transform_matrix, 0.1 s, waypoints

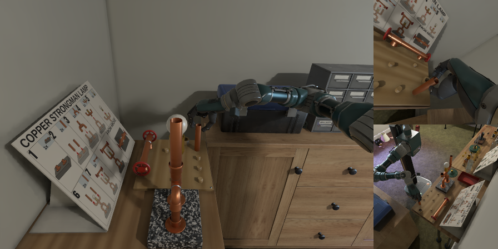R 456 -473 931, 22 -23 -95, 88 -37 30, 29, tips 16 26 123, 23 69 125, 6 70 124, -10 40 66, -21 39 59. Base. Camera 592 259 1327, -11 -88 -46, -99 11 3
matrix: 0.423 0.879 0.222 0.456 0.898 -0.373 -0.233 -0.473 -0.122 0.298 -0.947 0.931; gripper: 0.029; thumb: 0.016 0.026 0.123; index: 0.023 0.069 0.125; middle: 0.006 0.070 0.124; ring: -0.010 0.040 0.066; little: -0.021 0.039 0.059
base: 0.000 0.000 0.000

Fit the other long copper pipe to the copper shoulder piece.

matrix: 0.422 0.879 0.223 0.455 0.898 -0.372 -0.233 -0.472 -0.122 0.299 -0.946 0.919; gripper: 0.011; thumb: 0.017 0.043 0.119; index: 0.022 0.059 0.123; middle: 0.006 0.061 0.122; ring: -0.010 0.041 0.064; little: -0.021 0.039 0.057
